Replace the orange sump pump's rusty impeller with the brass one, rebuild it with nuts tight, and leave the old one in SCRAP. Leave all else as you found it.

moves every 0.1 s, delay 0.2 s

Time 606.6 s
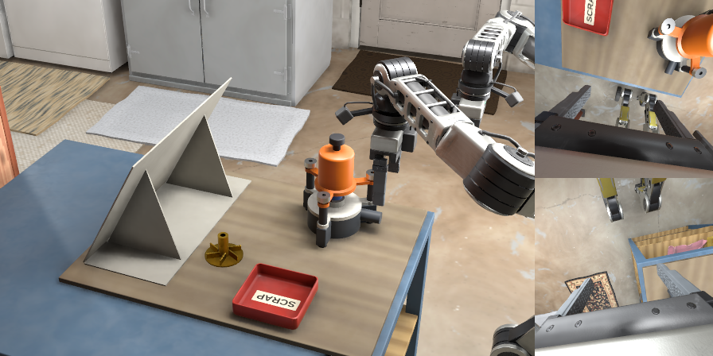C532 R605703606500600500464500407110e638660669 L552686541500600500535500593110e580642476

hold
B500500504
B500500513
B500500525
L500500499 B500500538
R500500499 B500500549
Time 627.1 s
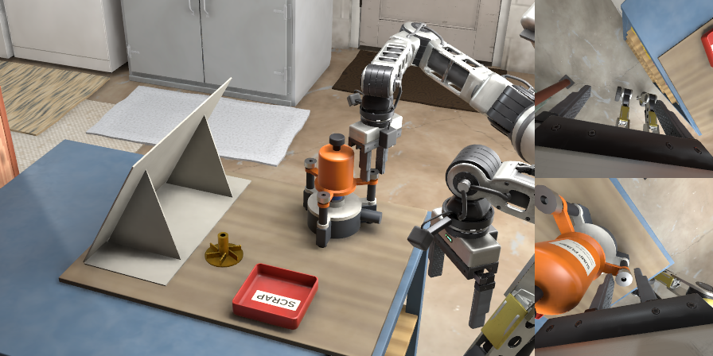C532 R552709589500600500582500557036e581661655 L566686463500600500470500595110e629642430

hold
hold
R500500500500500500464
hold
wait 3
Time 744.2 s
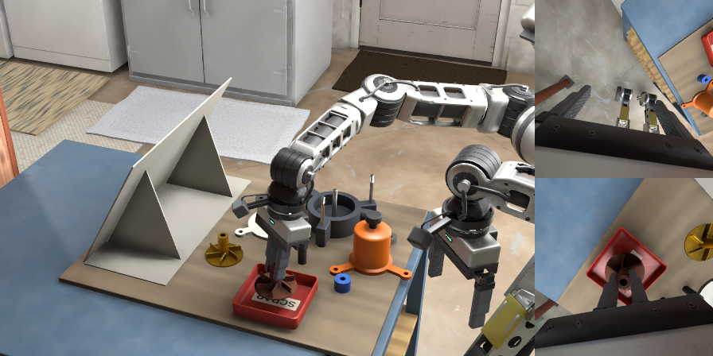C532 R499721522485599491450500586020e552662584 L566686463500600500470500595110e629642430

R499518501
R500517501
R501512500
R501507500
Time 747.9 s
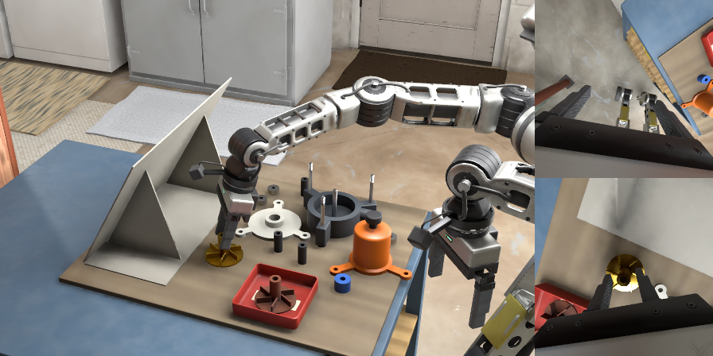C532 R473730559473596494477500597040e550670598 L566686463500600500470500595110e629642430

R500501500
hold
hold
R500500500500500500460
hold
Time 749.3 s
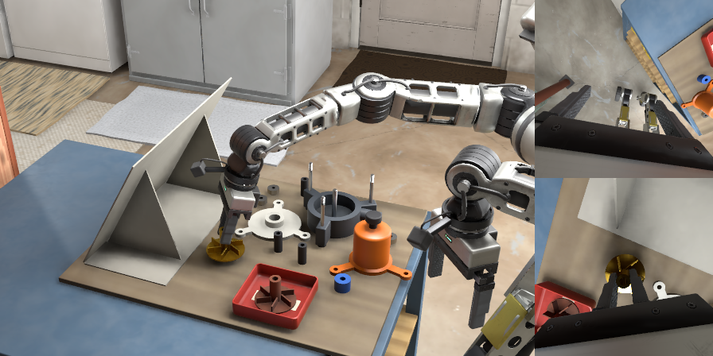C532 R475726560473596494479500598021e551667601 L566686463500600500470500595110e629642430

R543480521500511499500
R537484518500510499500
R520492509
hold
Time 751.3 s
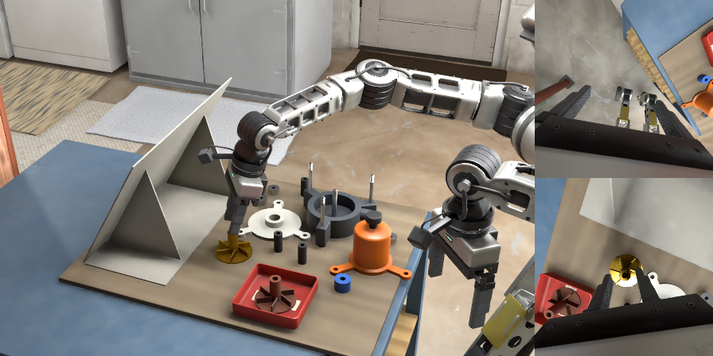C532 R478722562473596494477500597040e552664606 L566686463500600500470500595110e629642430

R500507500
R500513500
R500519500
R500519500
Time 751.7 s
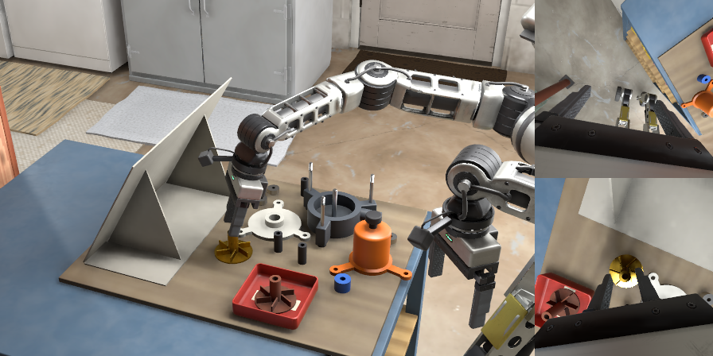C532 R478724562473596494477500597040e552664606 L566686463500600500470500595110e629642430

R500514500
R500507500
R500502500
hold
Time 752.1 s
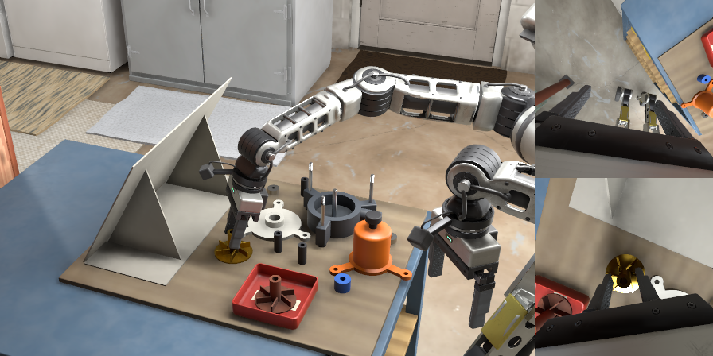C532 R477731562473596494477500597040e551668606 L566686463500600500470500595110e629642430

hold
R500500500500500500460
hold
hold
hold
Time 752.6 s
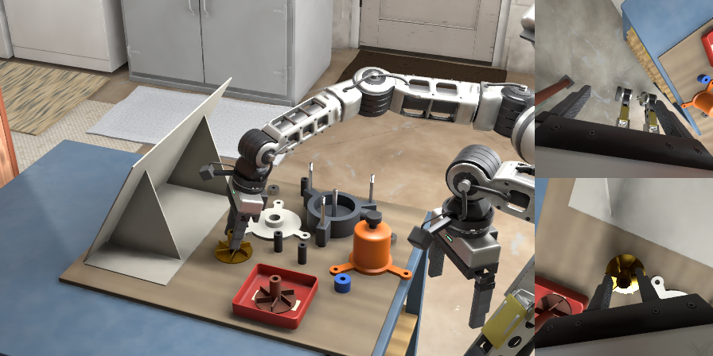C532 R478731562473596494477500597038e551668606 L566686463500600500470500595110e629642430

R500499500
R500494500
R501486501
R507473503500502500500
R516464507500504500500
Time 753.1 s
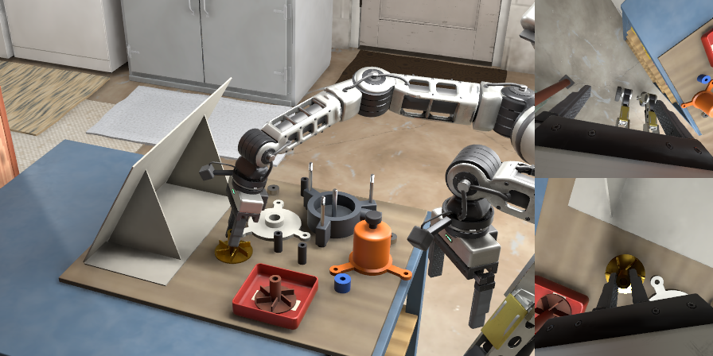C532 R478730562473596494477500597021e551668606 L566686463500600500470500595110e629642430

R527466513500507500500e511474529
R535474517500510500500e515475535
R540479519500512500500
R542481520500512500500
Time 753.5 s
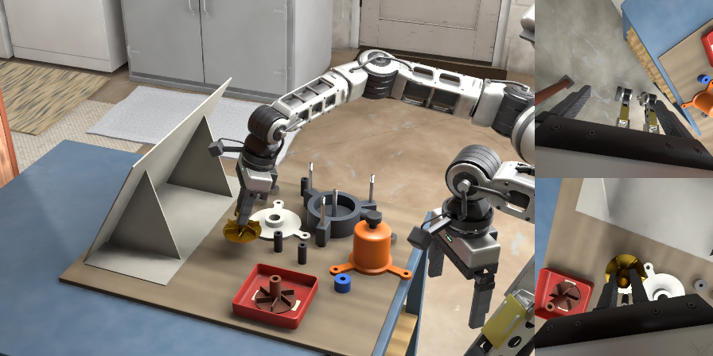C532 R484717565473596495483500599021e554659614 L566686463500600500470500595110e629642430

R543481520500512499500
R543481520500512499500
R543481520500512500500
R543481520500512500500
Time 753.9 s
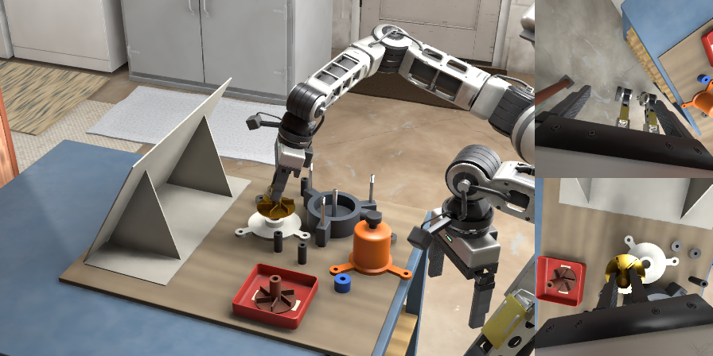C532 R502709573472596500501500600021e562652630 L566686463500600500470500595110e629642430

R543484520500512499500
R540490519500512499500e519499521
R531504515500509499500
R522516510501506499500
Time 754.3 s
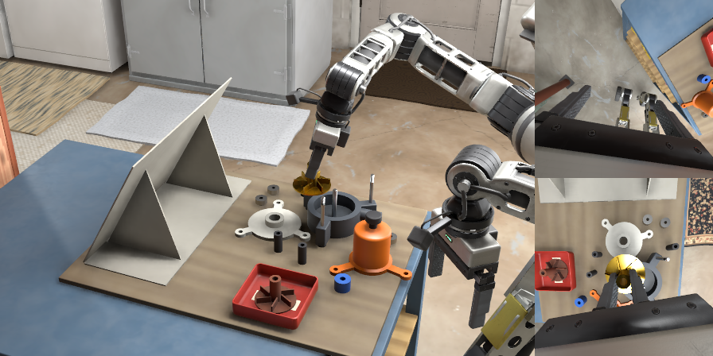C532 R521701582472596505519501598021e572651642 L566686463500600500470500595110e629642430

R511516505
R504508501500501500500
R501503500
hold
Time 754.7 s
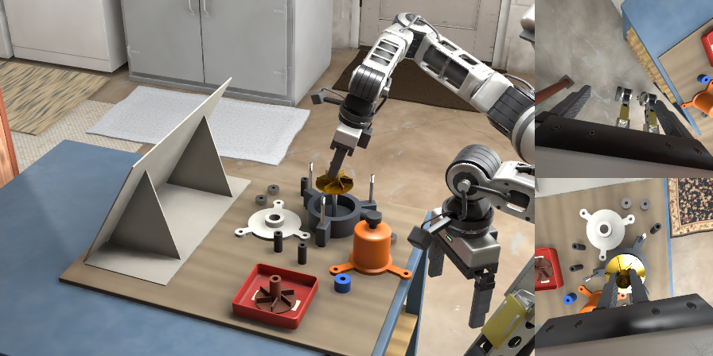C532 R531705586474596508528500596021e576653647 L566686463500600500470500595110e629642430

hold
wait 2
R500501500
R500504500
R500507500
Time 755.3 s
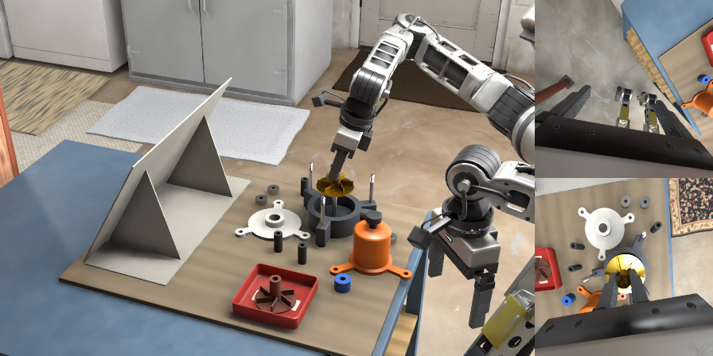C532 R531706586474596508528500596021e576654648 L566686463500600500470500595110e629642430

R500508500
R500508500
R500510500
hold
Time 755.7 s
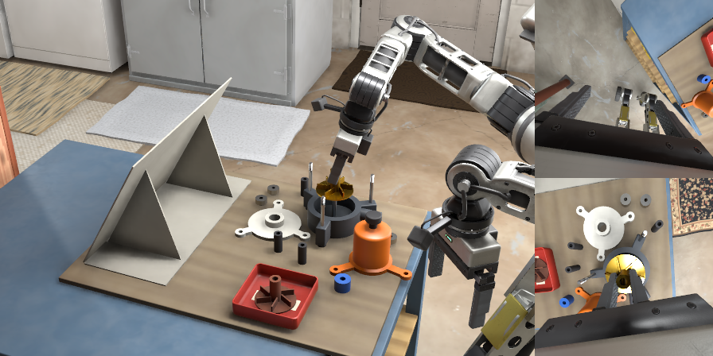C532 R531709586473596508528500596021e576655648 L566686463500600500470500595110e629642430

R500505500
hold
hold
R500509500
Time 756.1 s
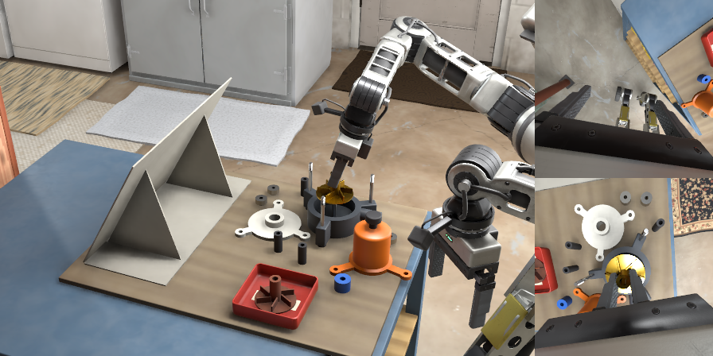C532 R531711586473596508528500596021e575656648 L566686463500600500470500595110e629642430

R500516500
R500522500
R500524500
R500524500e497504498
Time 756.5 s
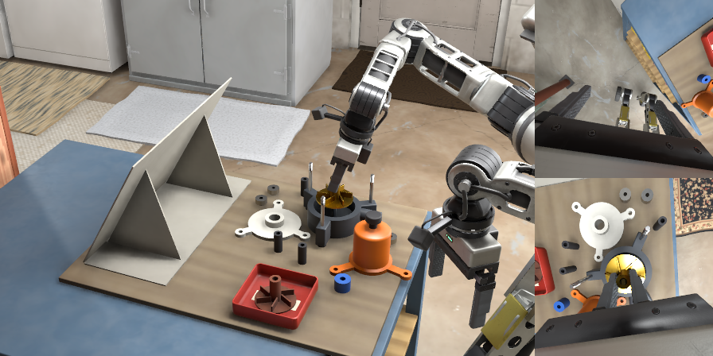C532 R531715586473596508528500596021e575657648 L566686463500600500470500595110e629642430

R500522500
R500519500
R500516500
R500511500
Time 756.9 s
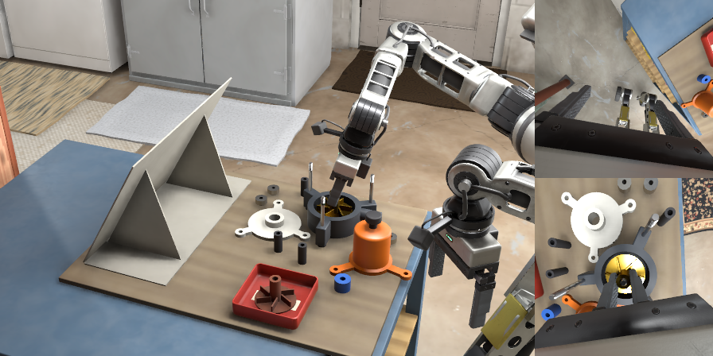C532 R531723586473596508528500596021e574658647 L566686463500600500470500595110e629642430

hold
R500504500
R500501500
R500500500
hold
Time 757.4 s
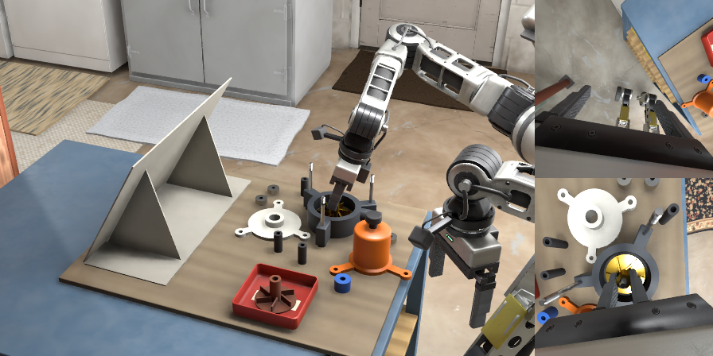C532 R531725586473596508529500596021e574659647 L566686463500600500470500595110e629642430

hold
R500500500500500499519
hold
hold
hold
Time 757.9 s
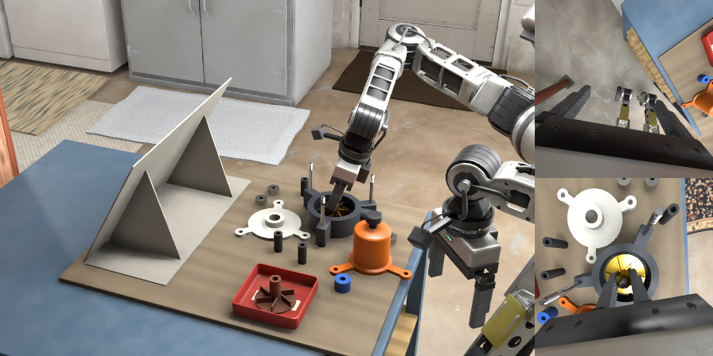C532 R531725586473596508529500596038e574660648 L566686463500600500470500595110e629642430

R500496500
R500488500
R495480500500495499500
R485475499499485496500
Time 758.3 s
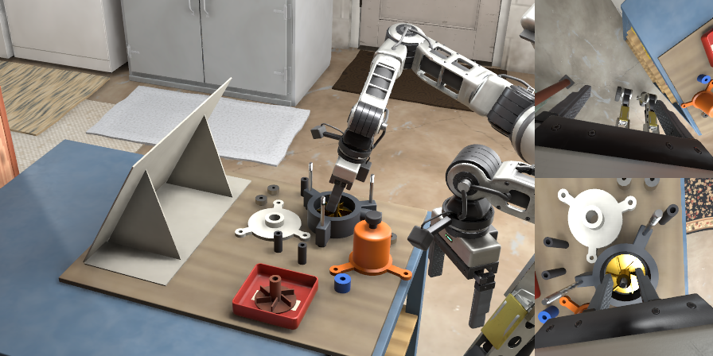C532 R531724586474596508529500596040e574659647 L566686463500600500470500595110e629642430

R474482498499474493500
R464499497500465491500
R459512497502460490500e481499478
R458516498503458490500
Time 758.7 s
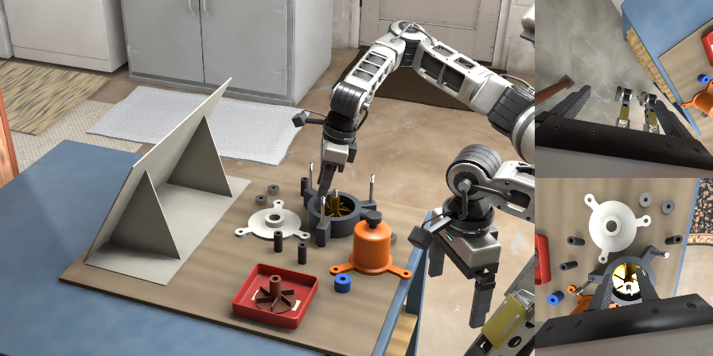C532 R523716586480598500501500600040e574658647 L566686463500600500470500595110e629642430

R460518499504459491500
R464521500504463492500
R474520500504472495500
R487516500502486498500
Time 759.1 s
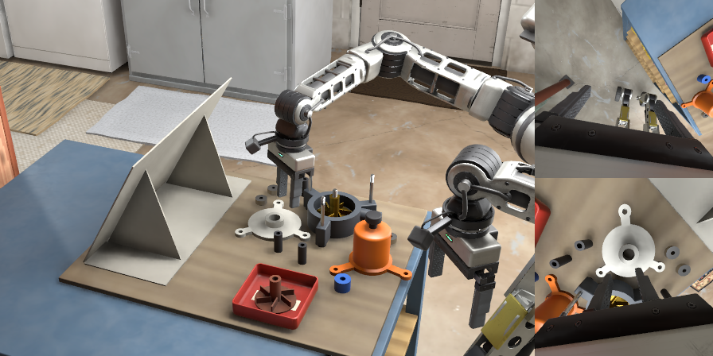C532 R505723586496600497444500583040e564659635 L566686463500600500470500595110e629642430

R496511500501495500500
R499506501
R500503500
R500501500
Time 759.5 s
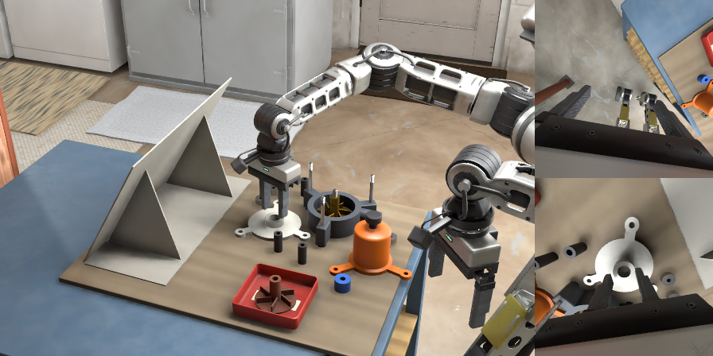C532 R500729586500600500428501570040e558663627 L566686463500600500470500595110e629642430

hold
hold
R500500500500500500518
hold
hold
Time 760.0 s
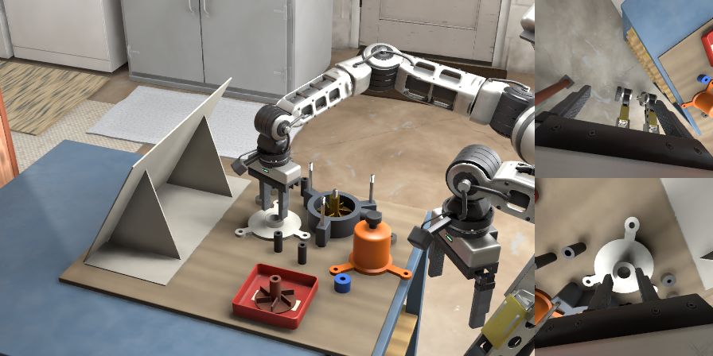C532 R500730586500600500429500570040e558663627 L566686463500600500470500595110e629642430

hold
R500504500
R500512500
R500515500
R500511500
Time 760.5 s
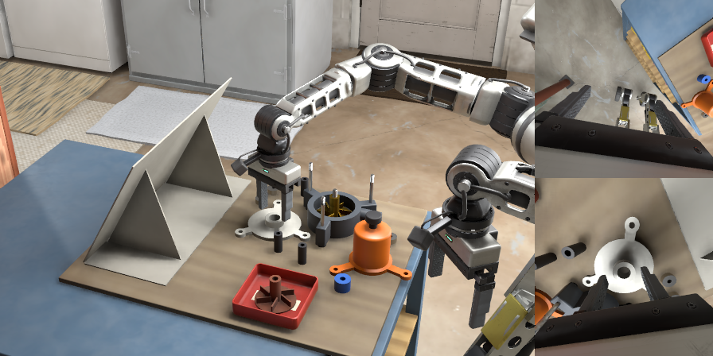C532 R500730586500600500428500570058e558664627 L566686463500600500470500595110e629642430

R500506500
hold
hold
R500500500
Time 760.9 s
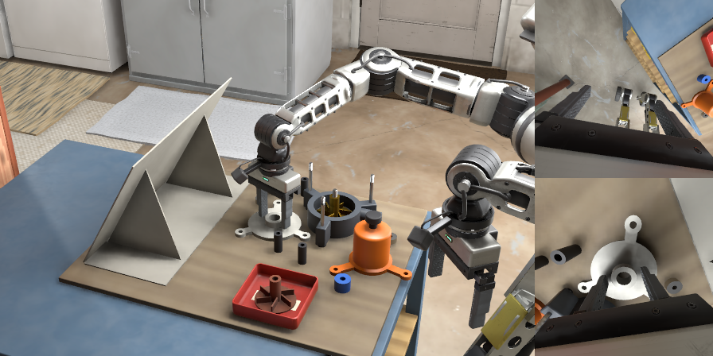C532 R500735586500600500428500570058e558666627 L566686463500600500470500595110e629642430

hold
R500500500500500500460
R500500500500500500460
R500500500500500500460
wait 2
R500500500500500500462
hold
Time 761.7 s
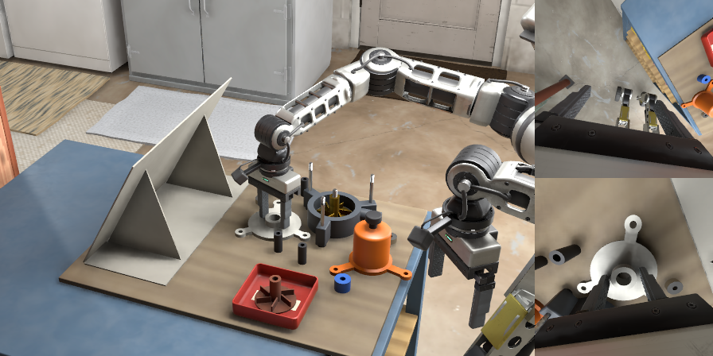C532 R500735586500600500428500570038e558666627 L566686463500600500470500595110e629642430

hold
R500497500
R500492500
R500483499
R500473499
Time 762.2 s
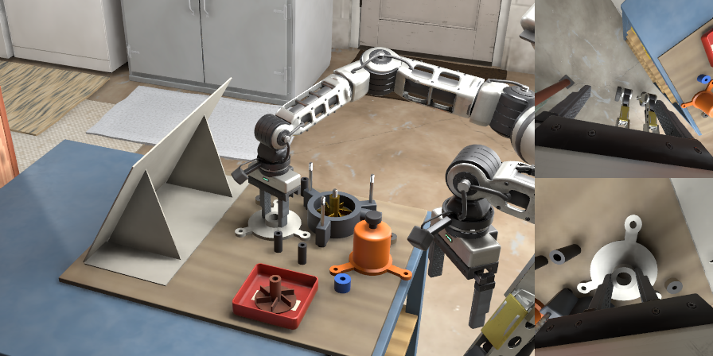C532 R500735586500600500428500570038e558666627 L566686463500600500470500595110e629642430

R503464500500498500500e505483503
R510457501500493500500e508479507
R515453501500490500500
R518453500500488500500
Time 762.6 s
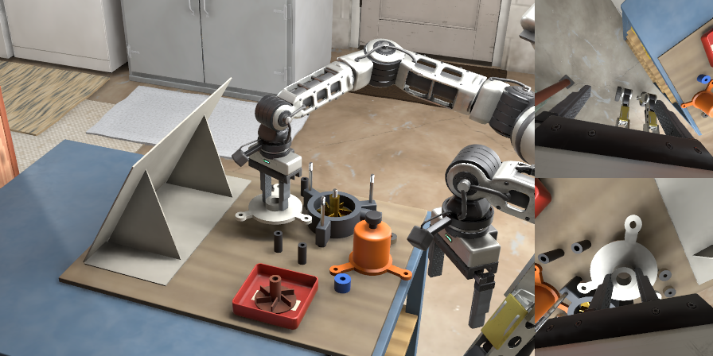C532 R501722586500600500427500568038e559661627 L566686463500600500470500595110e629642430

R524459501500483500500
R534469501500476500500
R542477501500471499500
R545482501500469499500
